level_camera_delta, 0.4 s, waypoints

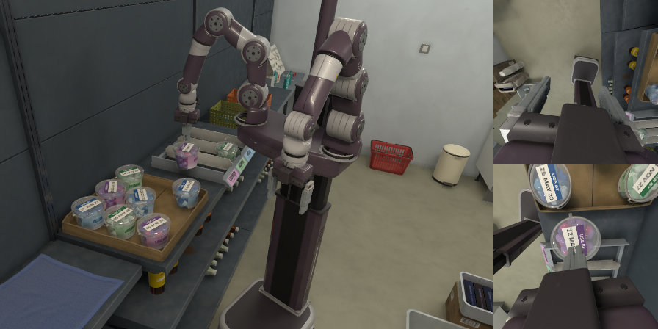R -197 659 1383, 0 100 -1, -99 0 17, 3. L 160 563 823, 0 100 0, -79 0 61, 94. Base. Camera 905, 4 49 87, 100 -9 0

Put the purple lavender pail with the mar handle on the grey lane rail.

R606508608501510499497 L501500500500500500500 B500500500
